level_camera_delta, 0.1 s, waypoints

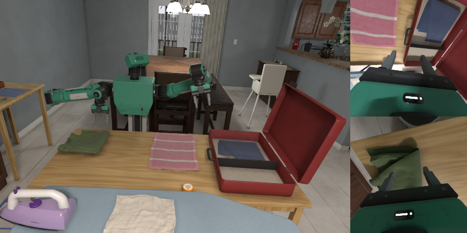R -485 705 1441, -1 100 0, 100 1 0, 79. L 196 473 1267, 25 96 -13, 97 -25 3, 68. Base. Camera 1633, 2 41 91, 100 -6 0

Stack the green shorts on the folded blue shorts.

R504506498500500500497 L422524487499500497500 B500500500
